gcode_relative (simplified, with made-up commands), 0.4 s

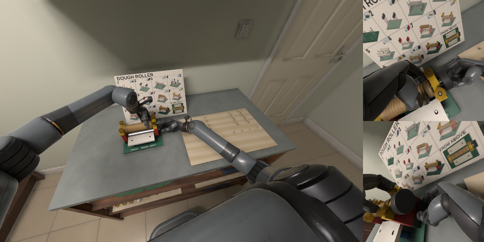R 602 -100 40, 5 97 -25, 96 -11 -27, 15, tips 17 31 123, 25 64 125, 6 61 124, -14 42 56. L 617 -28 106, -35 -14 -93, -94 12 33, 35, tips 10 -20 123, 26 -71 124, 6 -73 125, -15 -73 121. Base. Head -22 47. Camera 124 -30 619, 63 -25 -74, -37 -93 0

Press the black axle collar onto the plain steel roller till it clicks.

T1 G91 G1 X0.5 Y4.6 Z-0.3 A0.0 B0.0 C0.0 S19.5
T1 M100 (thumb) -2.1 -19.3 5.8
T1 M100 (index) 1.1 13.9 3.7
T1 M100 (middle) 0.0 9.3 3.6
T1 M100 (ring) -0.1 -0.1 1.2
T2 G91 G1 X0.0 Y0.0 Z0.0 A0.0 B0.0 C0.0 S20.2
M100 (base) -0.1 0.0 -0.1
